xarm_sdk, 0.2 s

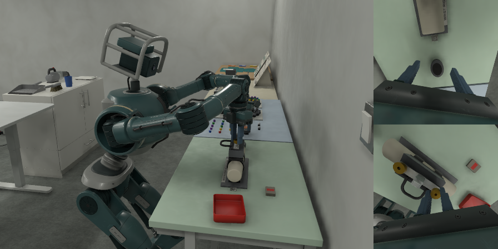R 450 -37 160, 1 1 -100, 78 -63 0, 22. L 444 224 131, 1 0 -100, -95 32 -1, 76. Base. Camera 537 -1246 598, -22 93 -30, 97 23 0
right.set_servo_cartesian([450.1, -37.2, 160.2, 179.8, -0.6, 50.9])
right.set_gripper_position(170)
left.set_servo_cartesian([444.1, 223.8, 131.1, -179.6, 0.0, -108.7])
left.set_gripper_position(591)
base.move(0.0, 0.0, 0.0)

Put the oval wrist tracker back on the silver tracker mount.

right.set_servo_cartesian([450.0, -37.3, 160.7, 179.8, -0.5, 50.9])
right.set_gripper_position(2)
left.set_servo_cartesian([443.3, 248.9, 117.1, -179.6, 0.0, -99.7])
base.move(0.1, -0.2, 0.0)
